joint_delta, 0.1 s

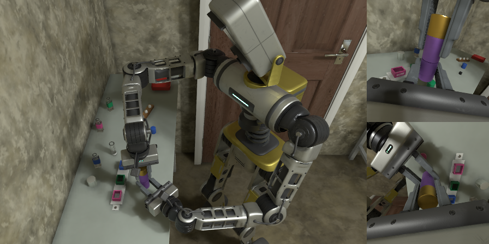R joints 91 22 -90 87 -88 91 -3, 471 -60 145, -1 0 -100, 93 -37 0, 31. L joints 22 10 -28 83 -78 54 -79, 472 -65 99, 17 -99 0, -99 -17 0, 30. Torso joints 469. Base. Camera 688 492 969, -41 -58 -71, -82 58 -1

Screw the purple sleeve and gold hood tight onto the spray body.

R499502497502499493789469 L475501500529477454514470 T502 B500500500
